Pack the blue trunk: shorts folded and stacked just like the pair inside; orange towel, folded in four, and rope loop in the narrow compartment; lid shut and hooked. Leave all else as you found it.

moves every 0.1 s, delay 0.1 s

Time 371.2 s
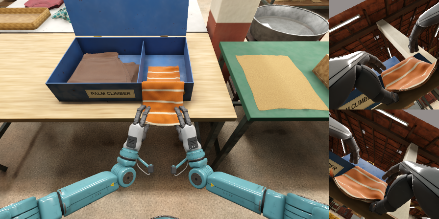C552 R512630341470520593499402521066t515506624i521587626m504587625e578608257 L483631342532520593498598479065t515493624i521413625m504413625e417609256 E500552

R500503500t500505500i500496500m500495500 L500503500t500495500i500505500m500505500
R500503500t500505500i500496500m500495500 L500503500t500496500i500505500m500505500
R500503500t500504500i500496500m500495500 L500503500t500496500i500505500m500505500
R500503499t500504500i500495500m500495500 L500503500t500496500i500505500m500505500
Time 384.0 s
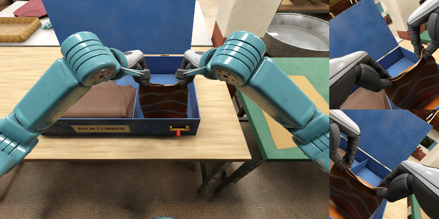C552 R513585343477596516494482598000t515537625i522549625m505549626e585581289 L484585343524596515492517402000t515463625i522452625m504454625e413582290 E500552

R500500485 L500500484 B515500500
R500500486 L500500485 B514500500
R500500486 L500500486 B513500500
R500500486 L500500487 B513500500
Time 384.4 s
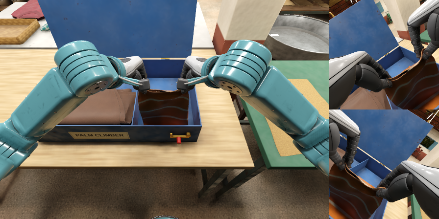C552 R513585336477596515494483598000t515537625i522549625m505549626e586582287 L484585336524596515492517402000t515463625i522452625m504454625e412584288 E500552

R500500487 L500500488 B512500500
R500500489 L500501489 B511500500
R500500489 L500500489 B510500500
R500500489 L500500489 B510500501
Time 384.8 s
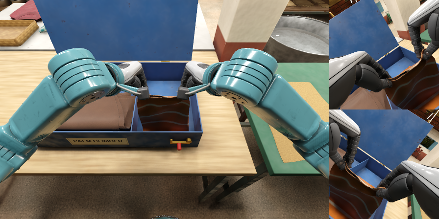C552 R513585331477596515494483598000t515537625i522549625m505549626e586583286 L484585331524596515492517402000t515463625i522452625m504454625e412585287 E500552

R500500491 L500500491 B509500501
R500500493 L500500492 B508500500
R500499493 L500500493 B507500500
R500499493 L500500493 B506500500
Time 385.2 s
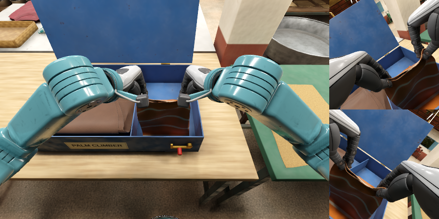C552 R513585327477596515494483598000t515537625i522549625m505549626e586584286 L484585327524596515492517402000t515463625i522452625m504454625e412586286 E500552

R500500494 L500500494 B505500500
R500500495 L500500496 B504500500
R500500497 L500500497 B503500500
R500500498 L500500498
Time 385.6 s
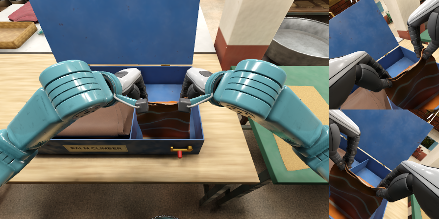C552 R513585325477596515494483598000t515537625i522549625m505549626e586585286 L484585325524596515492517402000t515463625i522452625m504454625e412586286 E500552

B501500500
L500499499
hold
hold
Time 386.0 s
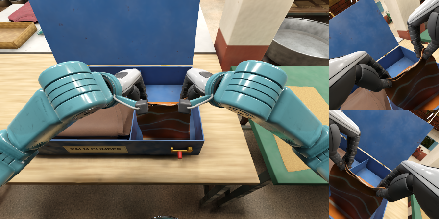C552 R513585324477596515494483598000t515537625i522549625m505549626e586585286 L484585324524596515492517402000t515463625i522452625m504454625e412586286 E500552

hold
hold
R500501502499500500500 L500501502499500500500
R501502505 L500502505
R501504508498500500500 L501504508498501500500
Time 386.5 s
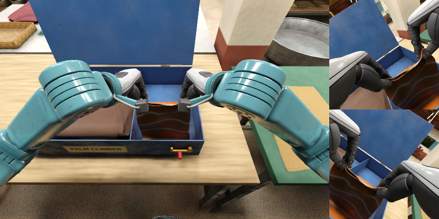C552 R513585325477596515494484598000t515537625i522549625m505549626e586585286 L484585325524596514492516402000t515463625i522452625m504454625e412586286 E500552

R501505510497500499500 L501505511497501501500
R501506512496499499500 L501506513496501501500
R501508514496499499500 L501507514496501501500
R501509514496499499500 L501508514496501501500
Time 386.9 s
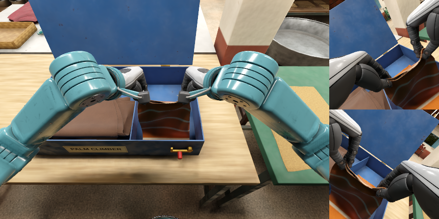C552 R514588329478597510493488599000t515537625i522549625m505549626e586584286 L485588329523597509490512401000t515463625i522452625m504454625e412586287 E500552

R501508514496499499500 L501508514496501501500
R501508514495500500500 L501509514495501501500
R501509513495500500500 L501509514495501501500
R501510513496500499500 L501509513496501500500
